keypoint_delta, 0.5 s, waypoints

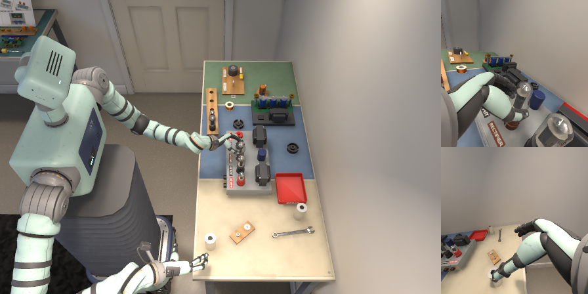R -87 994 349, 28 57 77, 94 0 -34, 81, tips 13 -10 103, 18 89 104, 3 90 105. L 89 1134 847, 81 51 -30, -34 -1 -94, 34, tips 12 -14 104, 18 -61 105, 3 -60 105. Base. Camera 1262, 0 80 60, 100 0 0

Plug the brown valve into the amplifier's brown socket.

R500500500500500500500500500t500500500 L500496500505499513495499485t502481496i499513497m500507498
